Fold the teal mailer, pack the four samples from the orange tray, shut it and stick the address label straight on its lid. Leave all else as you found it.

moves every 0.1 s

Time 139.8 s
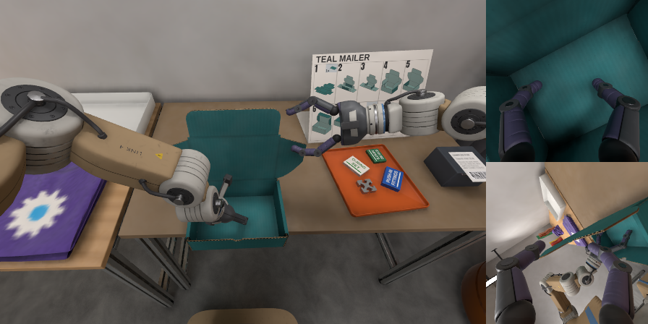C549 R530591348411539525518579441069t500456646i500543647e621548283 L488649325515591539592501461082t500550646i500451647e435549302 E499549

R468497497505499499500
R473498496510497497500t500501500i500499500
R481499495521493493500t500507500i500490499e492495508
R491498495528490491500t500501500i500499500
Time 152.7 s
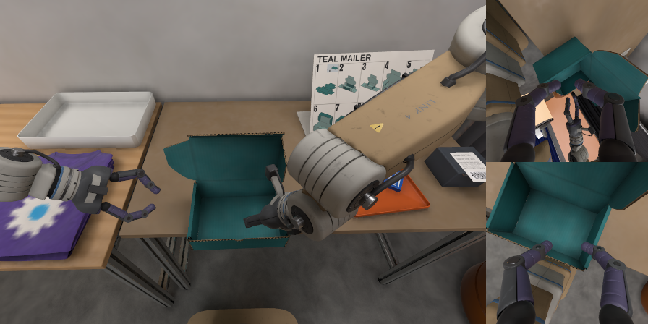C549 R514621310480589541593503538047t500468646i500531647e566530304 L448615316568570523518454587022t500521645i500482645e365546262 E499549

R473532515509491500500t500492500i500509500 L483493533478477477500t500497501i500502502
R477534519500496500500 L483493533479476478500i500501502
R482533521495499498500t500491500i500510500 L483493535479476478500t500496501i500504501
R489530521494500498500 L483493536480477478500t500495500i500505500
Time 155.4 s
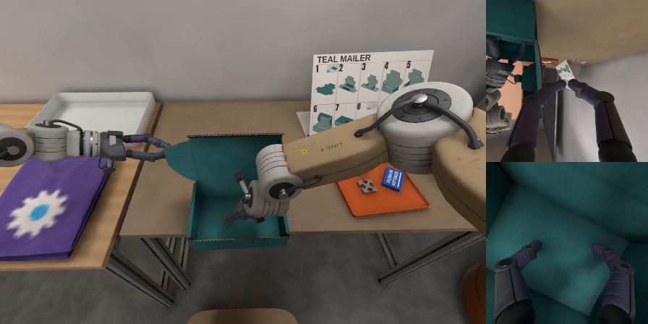C549 R501649326482591537589499545081t500451646i500549647e558552303 L450611352582544535458507590002t500510646i500491646e376556276 E499549

L510497483
L505497478
L503498478t500506500i500492501
L503498482i500490501
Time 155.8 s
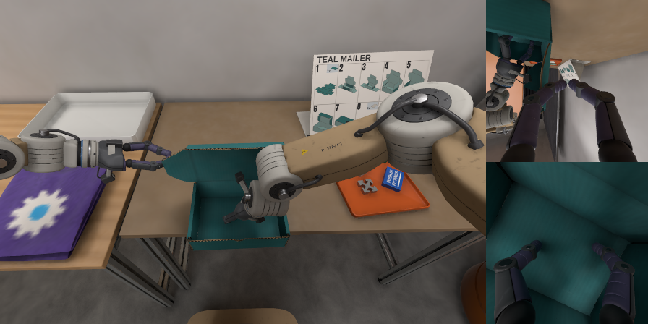C549 R501649326482591537589499546081t500451646i500549647e558552303 L451610344582544535458507590005t500512646i500491646e372556271 E499549

L504497485i500489501
L506497487500502500500t500509500i500483501
L507498489500503500500t500505500i500486501
L511499491499504500500t500513500i500478500
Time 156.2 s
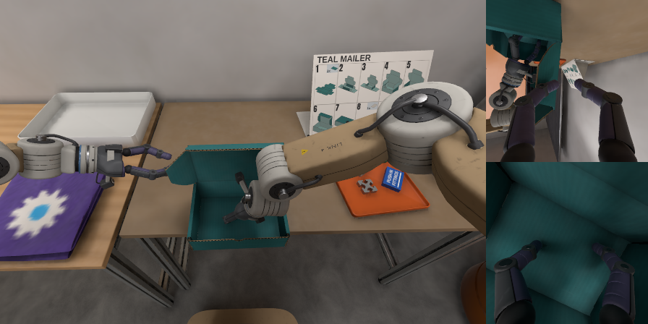C549 R501649326482591537589499546081t500451646i500549647e558552303 L453610340583544533460507591026t500521646i500478646e371555269 E499549

L515498492499506500500t500505500i500485500
L519498494500508501500t500511500i500479498
L523498496500509501500i500483498
L525498498500509500500
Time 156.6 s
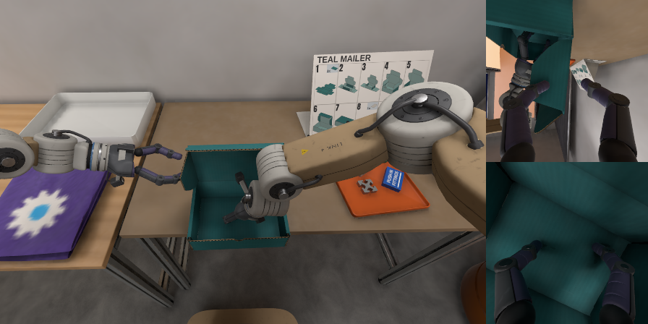C549 R501649326482591537589499546081t500451646i500549647e558552303 L460610338586545525469507595051t500531646i500464645e374555273 E499549

L527498499500509500500t500500499i500497501
L526499502500508500500t500498500i500503502
L525499504500507500500t500495500i500512502
Rt500500501 L523499505500505500500t500495500i500512501
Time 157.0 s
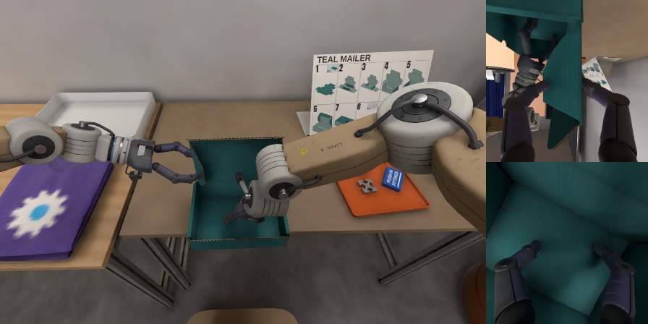C549 R501649326482591537589499546081t500451646i500549647e558552303 L470610338588545514481508598051t500531646i500463646e381556281 E499549

L519499506500503501500t500494500i500511501
L512499506t500501500i500512500
L506499505500501500500t500495499i500506499
L502499505i500504498
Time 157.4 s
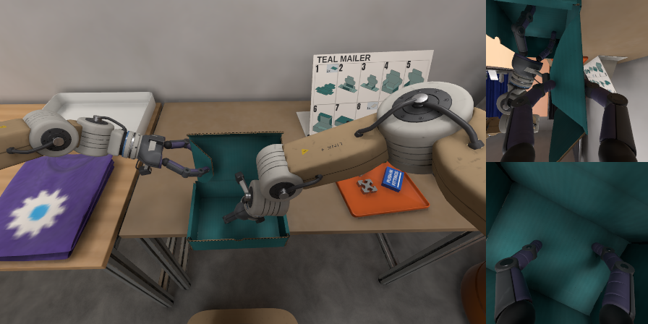C549 R501649326482591537589500546081t500451646i500549647e558552303 L475610341589545510485508599037t500527646i500474646e386557286 E499549

Ri500500501 L501500505
Lt500496499i500504499
L501499501t500498499i500503499
hold
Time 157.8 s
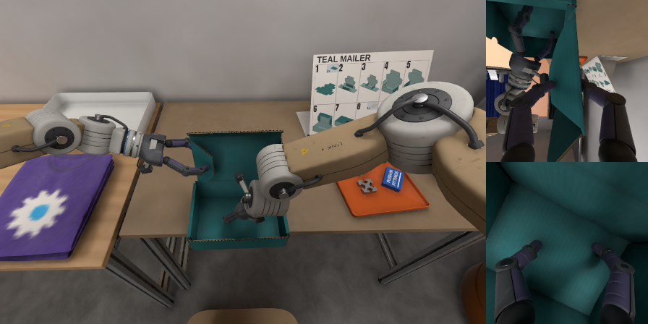C549 R501649326482591537589500546081t500451646i500549647e558552303 L475610342589545510485508599033t500523645i500474645e387557286 E499549

Lt500498499i500504499
hold
Rt500499500 Lt500497499i500505499
Li500506499
Lt500492499i500510498
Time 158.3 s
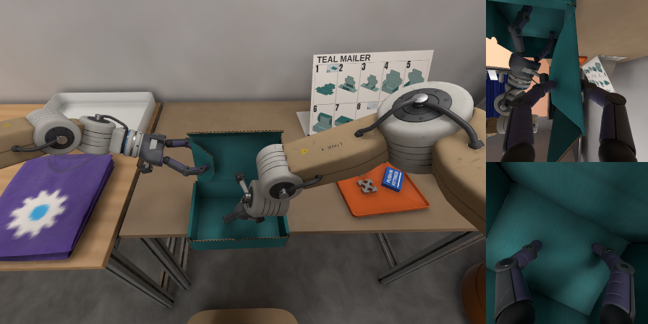C549 R501649326482591537589500546081t500451646i500549647e558551303 L475610342589545510485508599031t500523645i500475645e387557286 E499549

Lt500491498i500511497
Lt500490498i500512497
Lt500491497i500512497
Lt500490497i500511497
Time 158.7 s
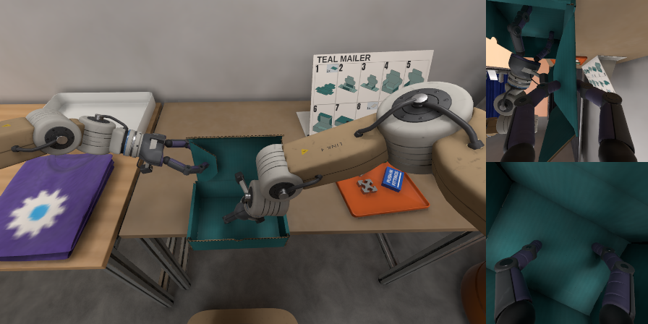C549 R501649326482591537589499546081t500451646i500548647e558551303 L475610342589545510485508599016t500516644i500483644e387557286 E499549

Lt500490497i500511497
Lt500490497
Lt500491497i500509498
Rt500500499 Lt500491497i500508498
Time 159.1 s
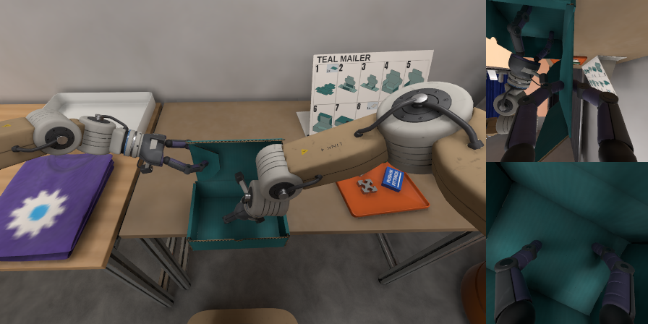C549 R501649326482591537589499546081t500451646i500548647e558551303 L475610342589545510485508599005t500510643i500489643e387557286 E499549

Li500508498
Lt500491497i500509497
hold
Rt500500501 Lt500491497i500510497
Lt500490496
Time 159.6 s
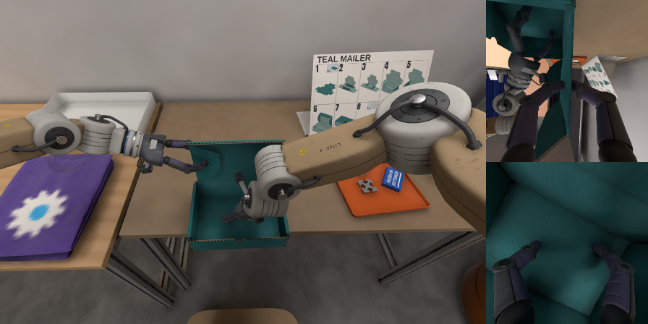C549 R501649326482591537589499545081t500451645i500549646e558552303 L475610342589545510485508599003t500509644i500489644e387557286 E499549

Li500511496
Lt500489496
Li500512495
Lt500492496i500510496
Lt500497499i500504499
Lt500501500i500499500
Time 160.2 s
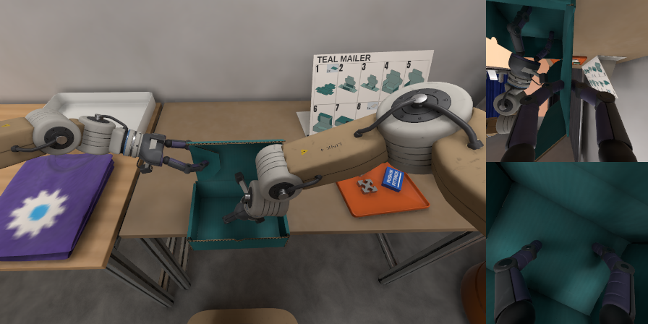C549 R501649326482591537589499546081t500451646i500549647e558552303 L475610342589545510485508599004t500509645i500489645e387557286 E499549

Lt500503500i500497500
Lt500505499i500495500
Lt500510500i500491501
Rt500500501 Lt500510500i500490501
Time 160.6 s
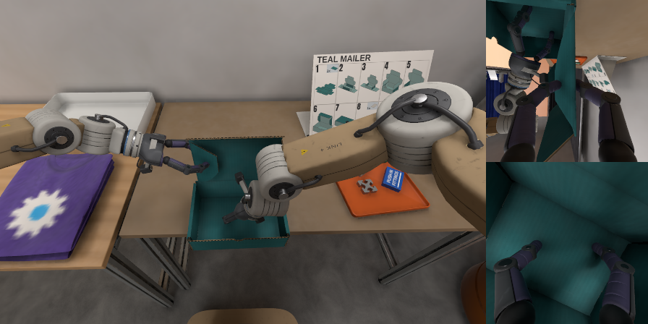C549 R501649326482591537589499546081t500451646i500549647e558552303 L475610342589545510485508599020t500518645i500482645e387557286 E499549

Lt500509501i500491502
L501499499t500510500i500488501
L495498496t500510500i500483500
L488498492500499500500t500505500i500486500
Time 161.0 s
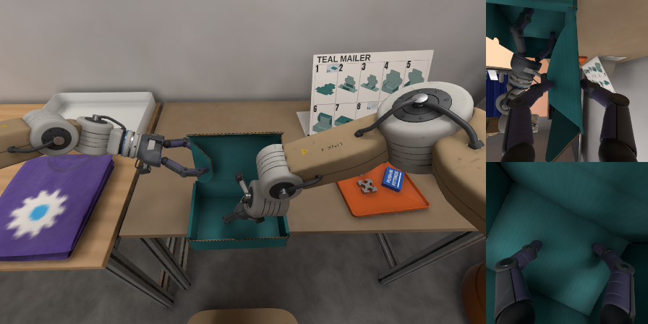C549 R501649326482591537589500546081t500451646i500549647e558551303 L474610341589545511484508598047t500530645i500466646e386557286 E499549

L481498490500497500500t500510501i500481499e483495487
R502506499t500494500i500505501 L476499491500495500500i500487499
R502502499t500492500i500507501 L471498493500493500500t500508500i500496500
R501497499500501501500t500491500i500508501 L468497496500493500500i500504501
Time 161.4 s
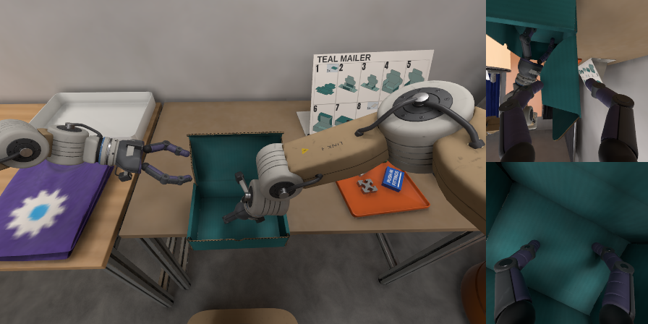C549 R501648326482591536589500546085t500447647i500549647e558551303 L464610338588545517477508597069t500538646i500453646e378555278 E499549

R499494501504509506500t500495499i500509500 L466496498500495500500i500507501
R497491504508519513500t500500499 L464495498t500501500
R495490505511524516500t500502500i500500499 L464495497500499500500
R494490506511524516500t500504500i500497499 L465495498500499500500
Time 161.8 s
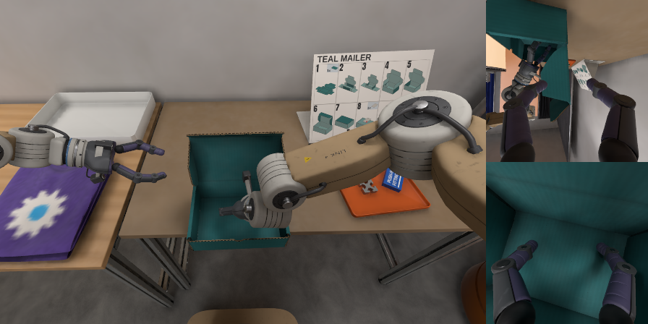C549 R499645328479583552597512521095t500444646i500556647e560554303 L447608338587545522472508596064t500540646i500460647e371552270 E499549

R494493509510520513500 L478496499500499500500
R495495513508516510500t500507501i500493501 L493498499
R498498515505510506500t500501500i500499500
R499501515t500504500i500489500
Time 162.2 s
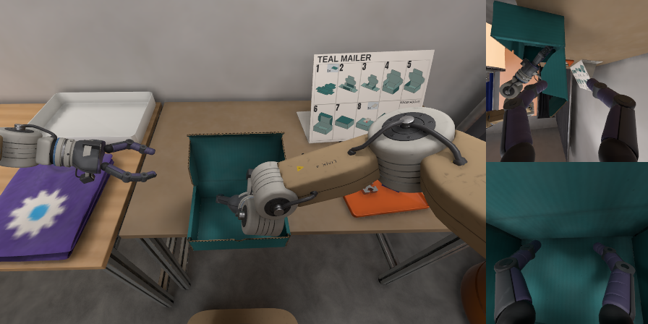C549 R497644335481575563597523503086t500449646i500551647e558559301 L443608338587545522472508596064t500540646i500460647e370552268 E499549

R500501516t500497500i500502500
R501499517501500500500t500498500
R501498519
R501498521
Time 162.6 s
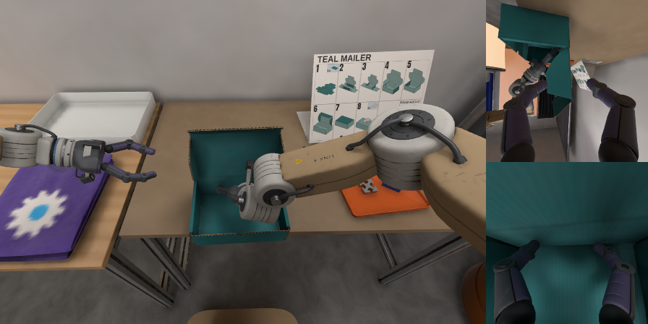C549 R497644343481575564597522503089t500447646i500552647e557558301 L443608338587545522472508596064t500540646i500460647e370552268 E499549

R501498522500501500500
R502499520
R501499517
R501498513
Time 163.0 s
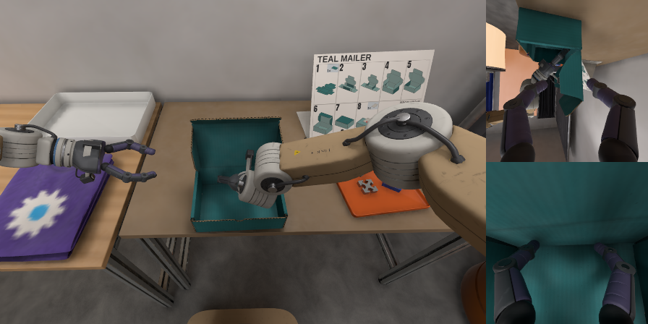C549 R497644351482575564598522502089t500447646i500553647e556558301 L443608338587545522472508596064t500540646i500460647e370552268 E499549

R501498507
R501498502
hold
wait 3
R502499498
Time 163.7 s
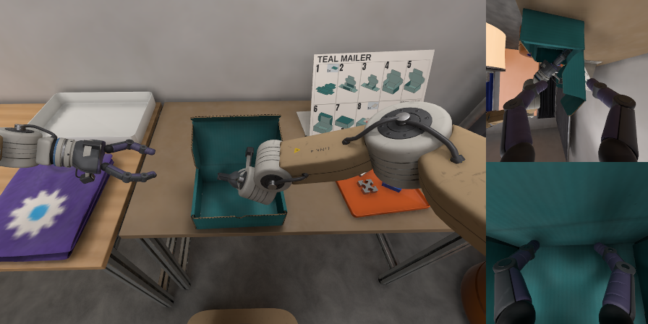C549 R497644353482575564597522502089t500447646i500553647e556557301 L443608338587545522472508596064t500540646i500460647e370552268 E499549

R503499498
hold
hold
hold
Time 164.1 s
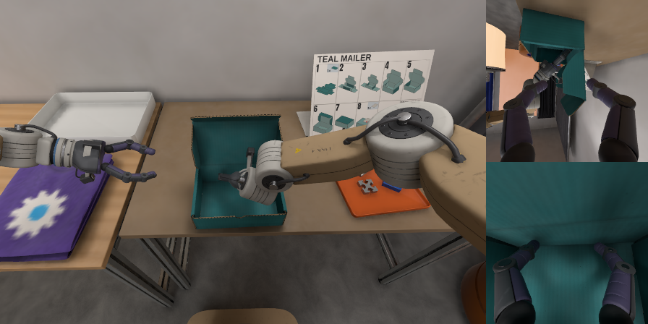C549 R498644352482575564597522502089t500447646i500553647e557557301 L443608338587545522472508596064t500540646i500460647e370552268 E499549

R505494488496497499500t500505500i500496500
R509489477493493497500t500506500i500490500 L500498499502501502500
R511484472491491495500i500489500 L497500498508508511500
R512481470491492494500t500509500i500490500 L494502496514515521500
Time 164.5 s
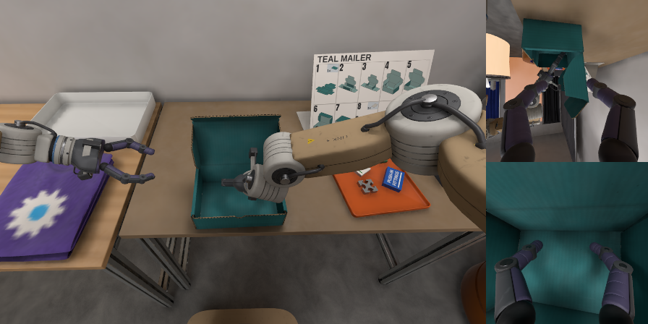C549 R501640343480581555598518510075t500453646i500544647e561552303 L442608337583552520479498598064t500540646i500460647e370550269 E499549

R512475468493496493500i500496500 L493503496518518525500
R513470467496501491500t500496500 L493504496519519526500
R515466467499504489500t500502500i500488499e479471499 L492503495518520527500
R519466470500505489500t500503500i500498500e474461495 L493503495518519527500
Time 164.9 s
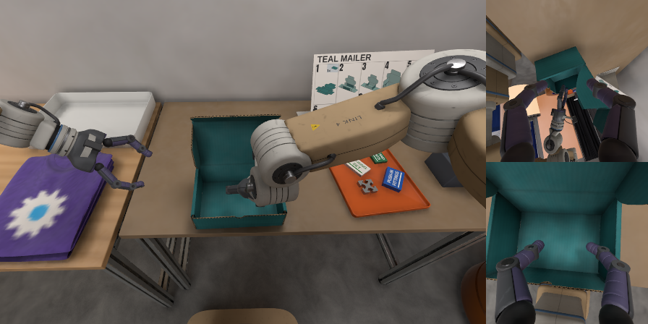C549 R506628330490585551599507508064t500456646i500537647e560542304 L438611336564575516512469594064t500540646i500460647e372540273 E499549

R534473480500505492500t500513499i500486498e491458496 L493504495519519527500e509476509
R550484490500504495500t500503500i500504500e520470500 L494504495519519527500t500499500i500501500
R560492498e542485503 L495503496518519527500t500495499i500507499
R564497502499501498500e556492501 L495505495518519527500t500499500i500501500
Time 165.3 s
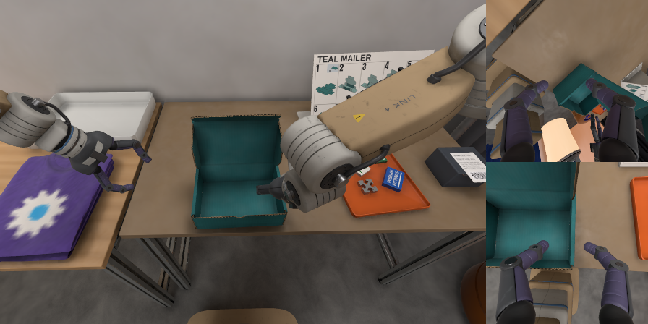C549 R527622327497585552600501504059t500461646i500537647e566529304 L434614335538589525551458575058t500538646i500463646e376531276 E499549

R560499509t500498500 L493504495518519526500t500494500i500509499
R558499516 L492504494517518525500t500501500i500498500
R555499523 L496502496511511515500
R554500528 Lt500503500
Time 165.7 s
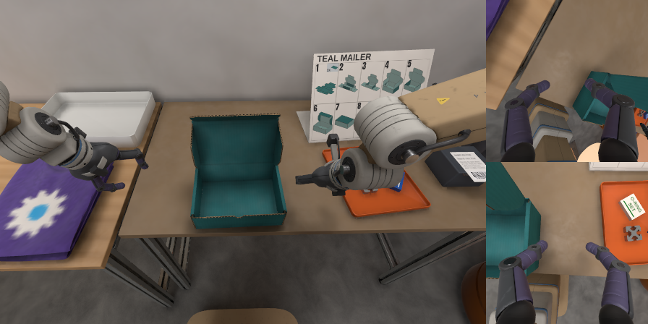C549 R548622333498586551600500504062t500460646i500539647e593529300 L431615334519591537575462554057t500537646i500464646e378528278 E499549

R551501529 L500499498501500501500
R548500526500502502500e543504478 L501499498
R545494514495511510500
R542488500490520519500
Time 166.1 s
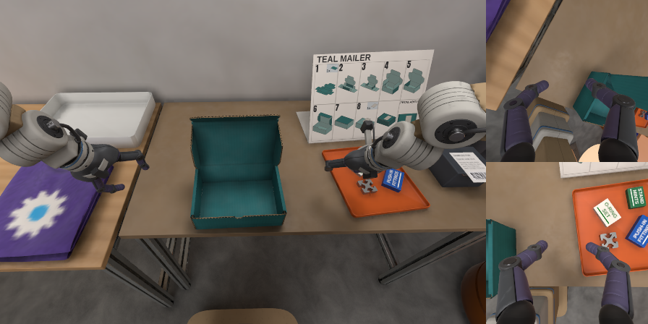C549 R570622343495588547599509493062t500460646i500539647e613531290 L431616333519591537576463554060t500539646i500462646e378528278 E499549

R539487493488525523500 L500499499
R536487493488525523500
R531489494489521520500
R525491495491517515500
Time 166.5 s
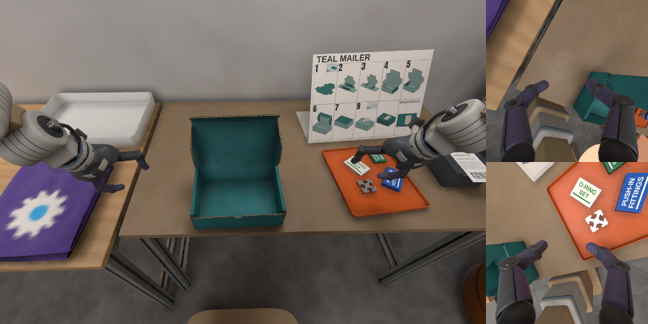C549 R584617341481591536584534459062t500460646i500539647e627532276 L430616334519591537576463554060t500539646i500462646e377528278 E499549

R514494497494510509500
R505497498
hold
hold
hold
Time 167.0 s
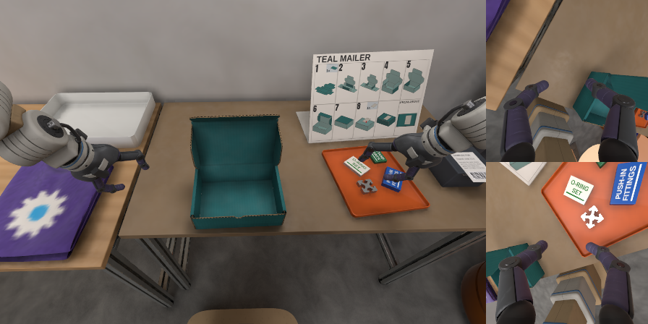C549 R586616340478591534580537453062t500460646i500539647e629532273 L431616333519591537576463554060t500539646i500462646e378528278 E499549

hold
R498498499
L499499498
hold
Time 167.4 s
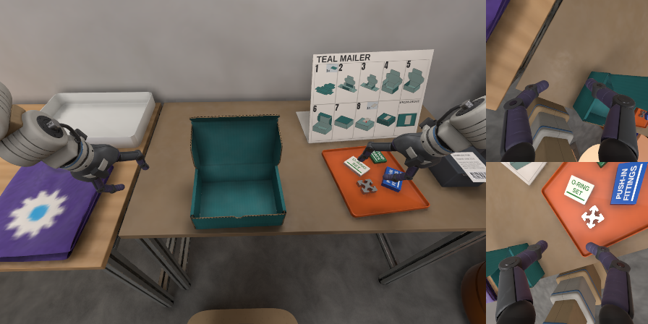C549 R586616340478591534580537453062t500460646i500539647e629532273 L430616333519591537576463554060t500539646i500462646e377528278 E499549

L499499499
hold
hold
B500500505
B501499518
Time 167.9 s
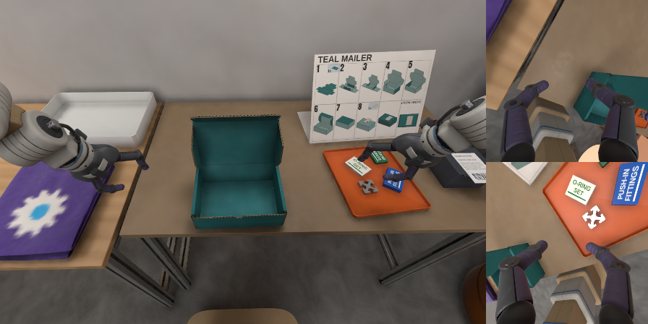C549 R586616340478591534580537453062t500460646i500539647e629532273 L430616333518591537576463554060t500539646i500462646e377528278 E499549

B502496535
B503494551
B504494558
B504494559
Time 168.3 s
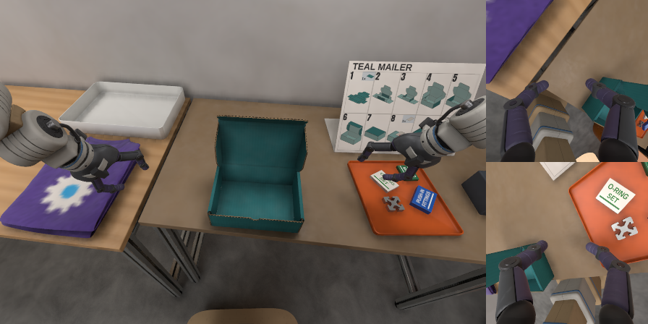C549 R586616341478591534580537453062t500460646i500539647e630532271 L430616334519591537576463554060t500539646i500462646e378528280 E499549

B503494551
B502496538
B501498519
hold
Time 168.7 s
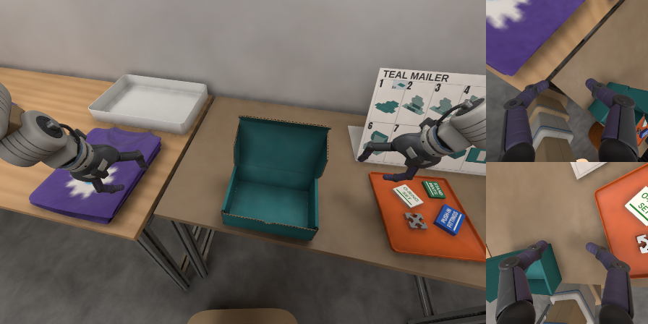C549 R586616340478591534580537453062t500460646i500539647e629532273 L430616333519591537576462554060t500539646i500462646e377528278 E499549

hold
hold
E493502
E471507
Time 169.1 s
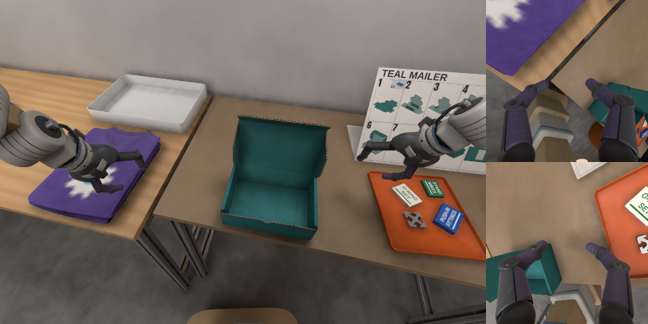C549 R585616342478591534581537454062t500460646i500539647e629532275 L429616333518591538575463555060t500539646i500462646e377528277 E498550

E439515
E409522
E394525
E400524
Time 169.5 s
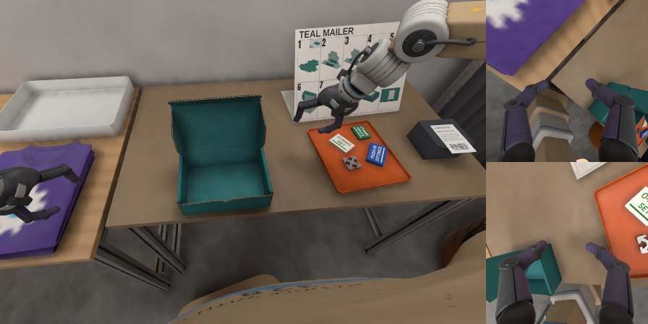C554 R539615365467591524592537485062t500460646i500539647e604530318 L397614302504591542551463578060t500539646i500462646e368526231 E477555

E425518
hold
hold
hold
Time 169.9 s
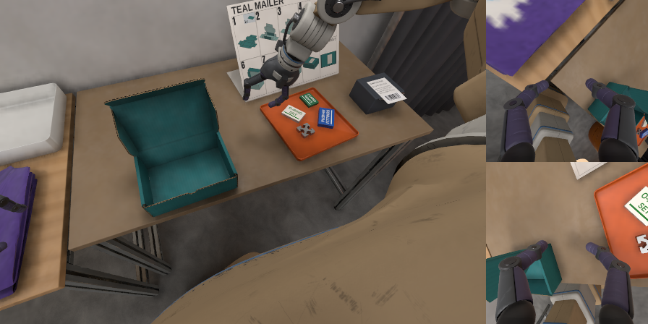C557 R512614371463591517593537504062t500460646i500539647e585530338 L385613281495591541534463586060t500539646i500462646e370525205 E466557

hold
hold
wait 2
R510499506503498498500
R520500513505496497500
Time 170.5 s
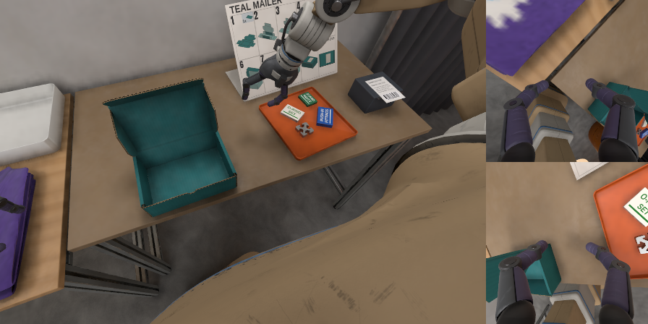C557 R513614372464592517593536506062t500460646i500539647e585530338 L385614280495591541534463586060t500539646i500462646e371525205 E466557

R528500519507494496500
R533500522508493495500
R537500526510493494500
R540501528511492493500
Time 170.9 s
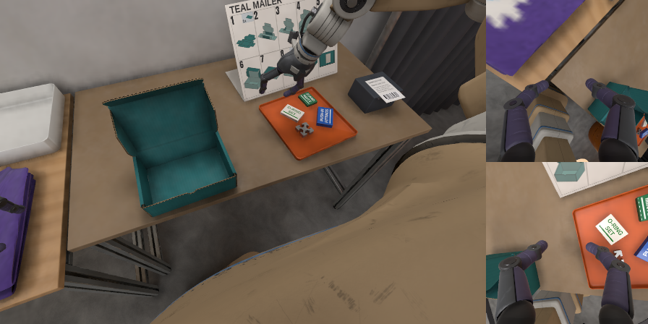C557 R526614382468591525594528518062t500460646i500539647e591531335 L385613280495591541534463586060t500539646i500462646e370525205 E466557

R544503530512491493500
R546505532512491493500
R544509531512491493500
R540512528511492493500
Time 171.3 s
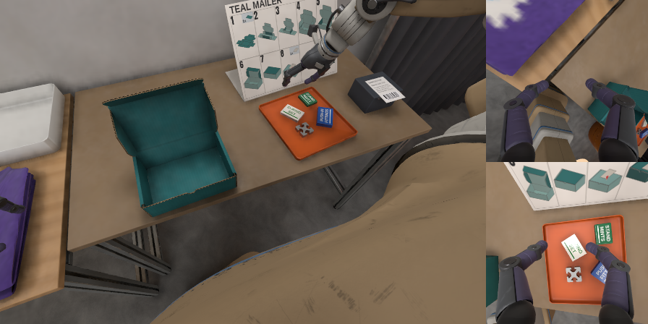C557 R545617396473589535593515534062t500460646i500539647e597534332 L385613280495591541534463586060t500539646i500462646e370525205 E466557

R535515524510493494500
R530517520509494495500
R524516516507495496500
R518512512506496497500
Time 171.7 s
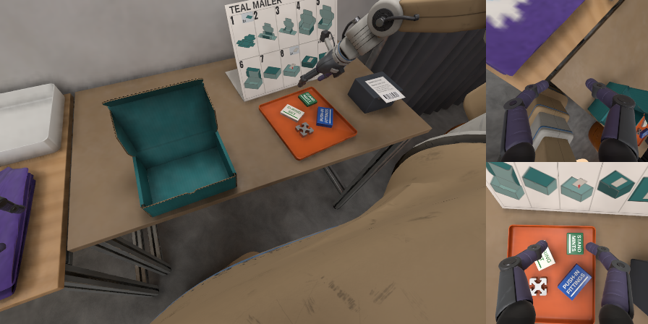C557 R558625405476587543590503544062t500460646i500539647e598537331 L385613280495591541534463586060t500539646i500462646e370525205 E466557

R510506506504498498500
R504501501
hold
hold
hold
